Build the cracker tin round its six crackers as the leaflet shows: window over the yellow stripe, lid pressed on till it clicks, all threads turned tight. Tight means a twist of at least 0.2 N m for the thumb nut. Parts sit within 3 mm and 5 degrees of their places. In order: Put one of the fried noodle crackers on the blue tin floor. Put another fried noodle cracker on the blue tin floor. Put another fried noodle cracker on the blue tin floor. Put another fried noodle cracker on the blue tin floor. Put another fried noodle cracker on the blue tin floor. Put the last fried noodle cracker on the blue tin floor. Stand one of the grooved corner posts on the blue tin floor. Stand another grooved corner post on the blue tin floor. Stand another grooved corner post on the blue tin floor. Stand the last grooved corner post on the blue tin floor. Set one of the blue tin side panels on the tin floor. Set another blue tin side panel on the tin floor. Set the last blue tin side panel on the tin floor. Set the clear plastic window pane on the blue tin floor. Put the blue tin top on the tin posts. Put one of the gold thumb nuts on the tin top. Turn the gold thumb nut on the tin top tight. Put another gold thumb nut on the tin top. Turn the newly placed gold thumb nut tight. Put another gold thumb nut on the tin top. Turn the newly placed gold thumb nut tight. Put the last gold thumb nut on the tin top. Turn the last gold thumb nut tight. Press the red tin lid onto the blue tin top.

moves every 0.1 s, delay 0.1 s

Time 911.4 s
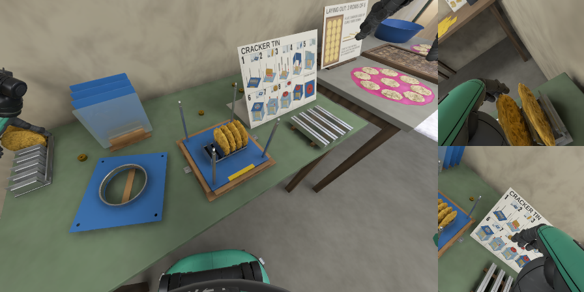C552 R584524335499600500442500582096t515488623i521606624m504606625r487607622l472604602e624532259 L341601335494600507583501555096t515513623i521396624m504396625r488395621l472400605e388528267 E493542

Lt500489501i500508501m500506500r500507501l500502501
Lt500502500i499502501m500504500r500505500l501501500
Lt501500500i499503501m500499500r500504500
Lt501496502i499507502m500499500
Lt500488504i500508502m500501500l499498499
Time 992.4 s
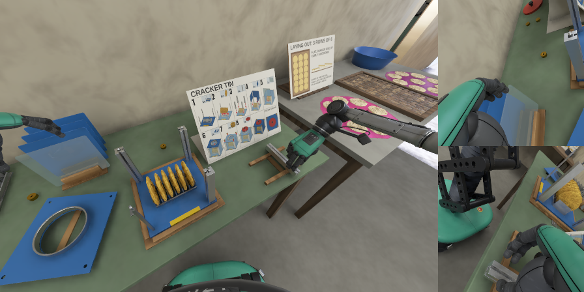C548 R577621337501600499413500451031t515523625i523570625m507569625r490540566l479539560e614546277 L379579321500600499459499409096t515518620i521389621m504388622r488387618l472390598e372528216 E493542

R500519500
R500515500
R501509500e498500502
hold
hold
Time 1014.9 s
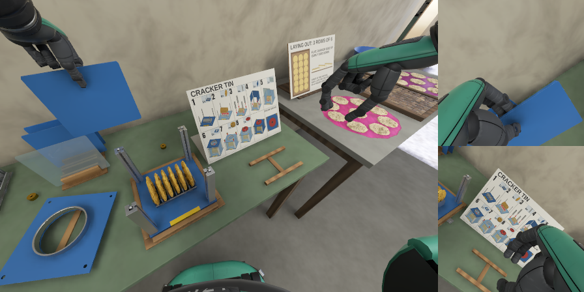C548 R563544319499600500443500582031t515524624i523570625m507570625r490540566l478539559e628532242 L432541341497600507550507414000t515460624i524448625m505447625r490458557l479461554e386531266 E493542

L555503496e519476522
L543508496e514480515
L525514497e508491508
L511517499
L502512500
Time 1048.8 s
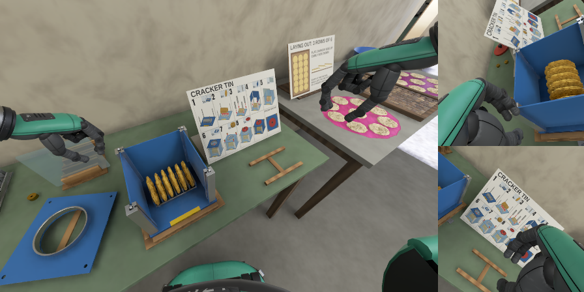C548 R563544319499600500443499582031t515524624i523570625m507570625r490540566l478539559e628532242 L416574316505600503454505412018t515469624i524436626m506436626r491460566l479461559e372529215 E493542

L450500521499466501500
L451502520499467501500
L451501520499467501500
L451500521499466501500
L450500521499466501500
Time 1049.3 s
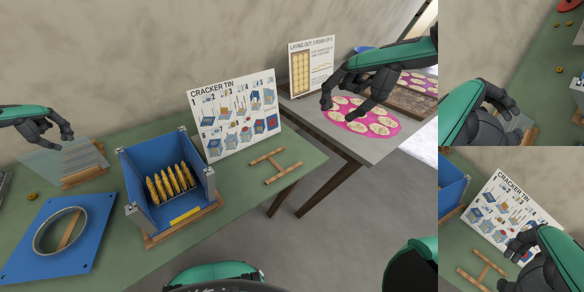C548 R563544319499600500443499582031t515524624i523570625m507570625r490540566l478539559e628532242 L391574327502600503510502401018t515469624i524437626m506436626r491460566l479461559e372529217 E493542

L451502521499467502500
L454510519498469502500
L460518517499472501500
L474525511499481501500
L488526505
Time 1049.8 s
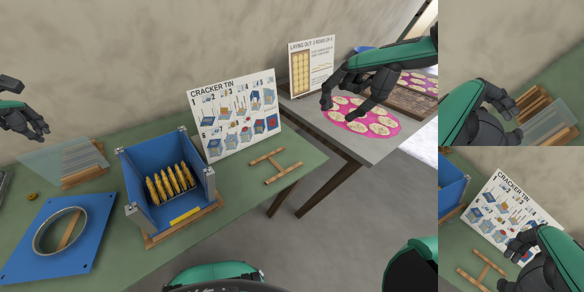C548 R563544319499600500443500582031t515524624i523570625m507570625r490540566l478539559e628532242 L373580334501600501551501414018t515469624i524437626m506436626r491460566l479461559e372533227 E493542

L497518501500498501500
hold
hold
hold
hold
L500508501
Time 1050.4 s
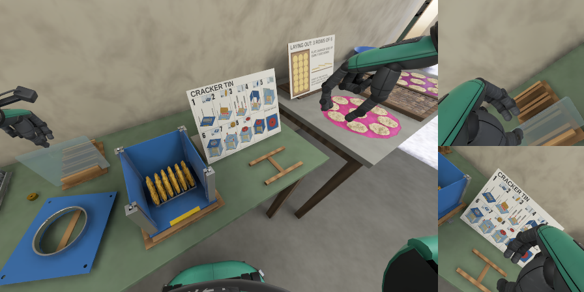C548 R563544319499600500443499582031t515524624i523570625m507570625r490540566l478539559e628532242 L372585335500600501552501415018t515469624i524437626m506436626r491460566l479461559e372533228 E493542

L501517500
L501524500
L500524500
L500522500
L500518500
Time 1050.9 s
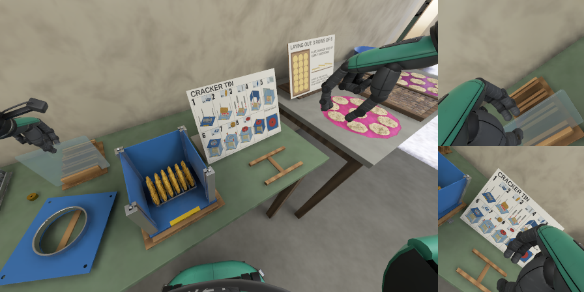C548 R563544319499600500443500582031t515524624i523570625m507570625r490540566l478539559e628532242 L372594335500600501552501415018t515469624i524437626m506436626r491460566l479461559e372535229 E493542

L500510500
hold
hold
hold
Lt500498501i500504500m500503500
Lt500496501i500506500m500506500
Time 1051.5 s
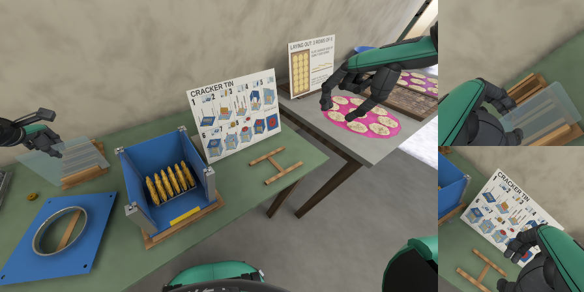C548 R563544319499600500443499582031t515524624i523570625m507570625r490540566l478539559e628532242 L372598335500600501552501415017t515469624i524437626m506437626r491460566l479461559e372535229 E493542

Lt500496500i500506499
Lt500494500i500507500m500506500
Lt500494500i500506500m500506500
Lt500495500i500505500m500506500
L500499500t500494499i500504499m500505499
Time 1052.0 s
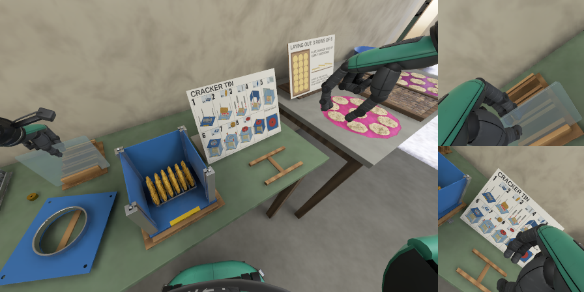C548 R563544319499600500443500582031t515524624i523570625m507570625r490540566l478539559e628532242 L372597335500600501552501415001t515462625i524446626m506446626r491460566l479461559e372535229 E493542

L500492500t501494497i499504498m500502498
L500484500t502485494i498507497m500505496r500500497l500500498
L500477501t503477490i497511495m499509494
L500475501m499510494l501500497
L500478501m499510495r499500497
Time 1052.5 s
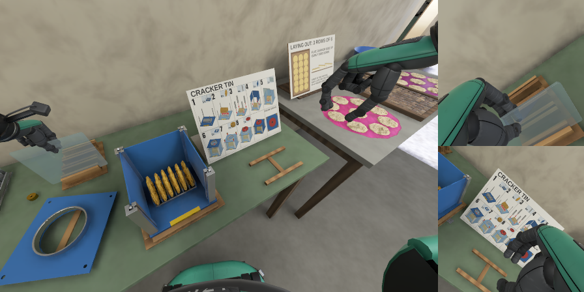C548 R563544319499600500443500582031t515524624i523570625m507570625r490540566l478539559e628532242 L372590335500600501552501415000t515460624i524448625m506447625r491460564l479461557e372534228 E493542

L500483500l501499498
L501491500r500500497l500500498
Lr500500497l500500498
hold
Lr500499497l500499498
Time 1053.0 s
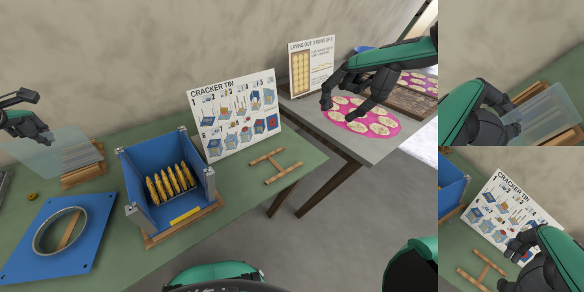C548 R563544319499600500443500582031t515524624i523570625m507570625r490540566l478539559e628532242 L372586335500600501552501415000t515460624i524448625m507447625r490460559l479460554e372534228 E493542

hold
Ll502502501
Ll501502501
Ll501502501
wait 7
L500487500
L500474500
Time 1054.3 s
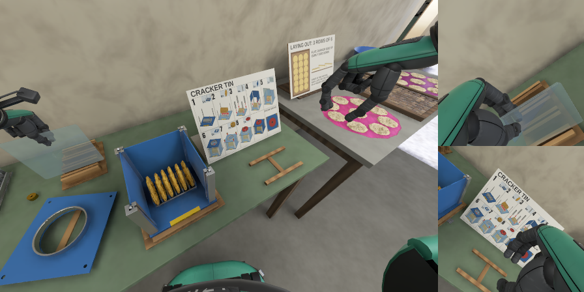C548 R563544319499600500443500582031t515524624i523570625m507570625r490540566l478539559e628532242 L372585335500600501552501415000t515460624i524448625m507447625r490459558l479462554e372534228 E493542

L500460500
L502453499500502500500
L509444497500508500500
L518441494500515500500
L528452490500524500500
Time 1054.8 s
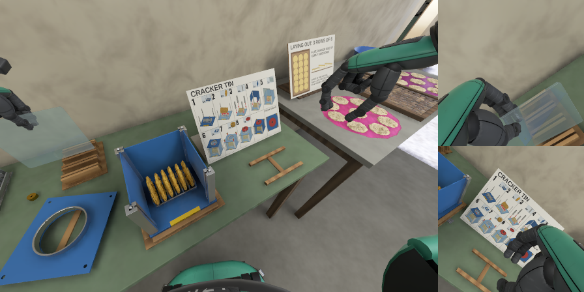C548 R563544319499600500443500582031t515524624i523570625m507570625r490540566l478539559e628532242 L374563335500600501546502411000t515460624i524448625m507447625r490459558l479462554e372531229 E493542

L535468487500531500500
L539483485500534500500
L540490485500535499500
L540493486500535499500
L540493486500536499500
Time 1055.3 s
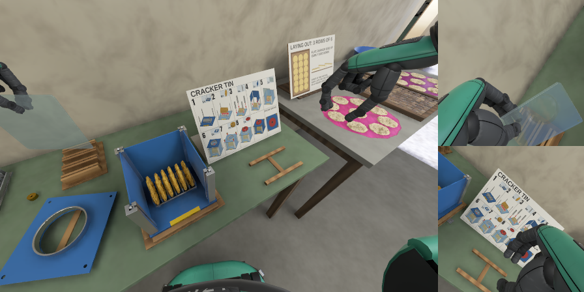C548 R563544319499600500443500582031t515524624i523570625m507570625r490540566l478539559e628532242 L392551328500600502494502400000t515460624i524448625m507447625r490459558l479462554e372529224 E493542

L540494486500536499500
L540494486500536498500
L540494486500535498500e499500510
L541494486500535499500e500499514
L541493486500535499500e500499519
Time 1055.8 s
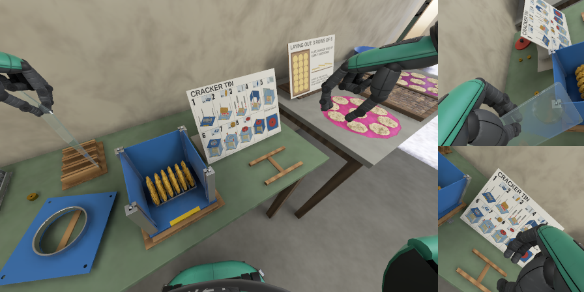C548 R563545319499600500443500582031t515524624i523570625m507570625r490540566l478539559e628532242 L414547320502600501434503425000t515460624i524448625m507447625r490459558l479462554e372529228 E493542

L541494485500536499500e502501523
L540494486499535499500
L540493486499535499500
L540494486499535499500
L541494485499536498500
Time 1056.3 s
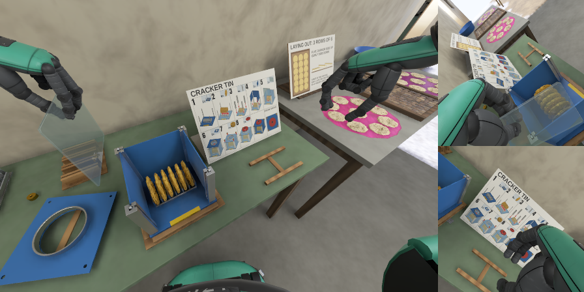C548 R563544319499600500443499582031t515524624i523570625m507570625r490540566l478539559e628532242 L434543312503600499403503477000t515460624i524448625m507447625r490459558l479462554e374530242 E493542

L541494485499535499500
L540493486499535499500e516499540
L540493486499535499500e519497540
L540493486499535499500
L540493485499535499500
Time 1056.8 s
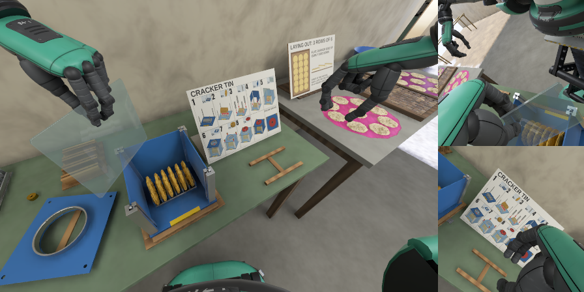C548 R563544319499600500443500582031t515524624i523570625m507570625r490540566l478539559e628532242 L452540305504600496405505532000t515460624i524448625m507447625r490459558l479462554e383529262 E493542

L540493486499534499500
L539493486499533500500
L536497487500531500500
L529509489500525499500e526502524
L521521492499518499500e515507513
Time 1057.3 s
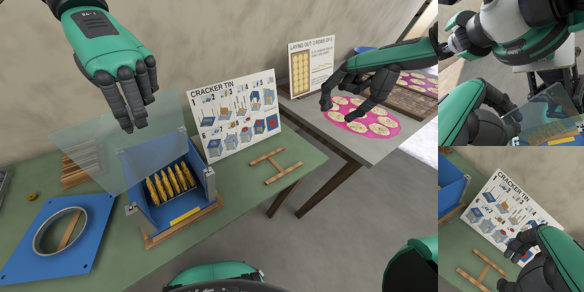C548 R563544319499600500443500582031t515524624i523570625m507570625r490540566l478539559e628532242 L471538298501600494438506578000t515460624i524448625m507447625r490459558l479462554e399530280 E493542

L510525495499509500500
L503522498500504500500
L500513500
L500505500
hold
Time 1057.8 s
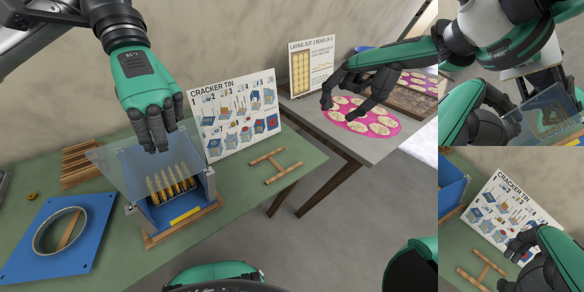C548 R563544319499600500443500582031t515524624i523570625m507570625r490540566l478539559e628532242 L475548296501600493448507585000t515460624i524448625m507447625r490459558l479462554e401533281 E493542

hold
L500500500
L499502500
L499503499
L500504499500499500500
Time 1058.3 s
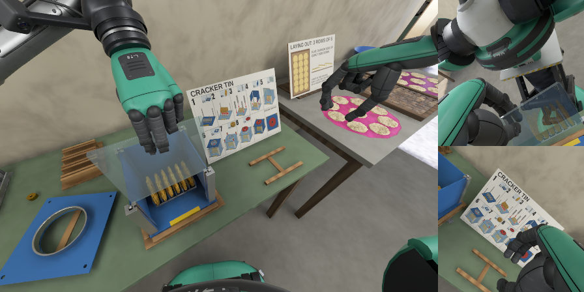C548 R563544319499600500443500582031t515524624i523570625m507570625r490540566l478539559e628532242 L474549296501600493448507585000t515460624i524448625m507447625r490459558l479462554e401533281 E493542

L500503499
L500503500
L500504500
L500506500
L500506499
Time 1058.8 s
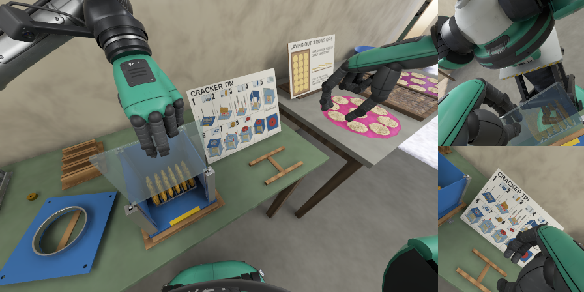C548 R563544319499600500443500582031t515524624i523570625m507570625r490540566l478539559e628532242 L474551296501600493447507585000t515460624i524448625m507447625r490459558l479462554e400535281 E493542

L500505499
L500503499
hold
hold
hold
